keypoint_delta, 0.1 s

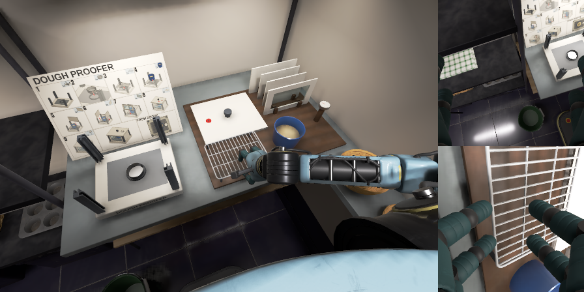R 96 573 337, -19 83 52, -29 -56 78, 30, tips 19 -24 131, 19 23 131, -19 23 131, -19 -23 131. L -530 -2 30, -14 68 72, 99 14 6, 112, tips 19 66 131, 19 -66 131, -19 -66 131, -19 66 131. Base. Head -20 54. Camera 656, 0 81 58, 100 0 0

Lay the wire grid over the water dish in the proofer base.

R500501500502502496499497503t500499500i500501500m500501500r500499500 L500500500500500500500500500
